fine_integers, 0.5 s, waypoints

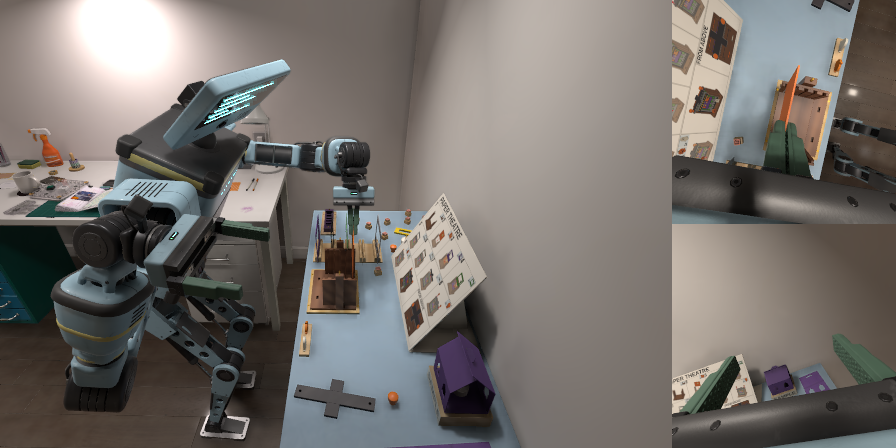R 366 -543 464, 99 -12 -9, -13 -99 -8, 110. L 529 -96 226, 0 -35 -94, -100 0 0, 1. Base. Camera 499 -947 778, -2 85 -53, 100 2 0
36566,-54329,46395,22817,-2308,21044,11000,52932,-9590,22638,20273,-20260,3701,95,0,0,0

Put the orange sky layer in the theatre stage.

36567,-54337,46391,22761,-2299,21093,11000,53004,-9635,14843,20303,-20421,3947,4,-58,11,0
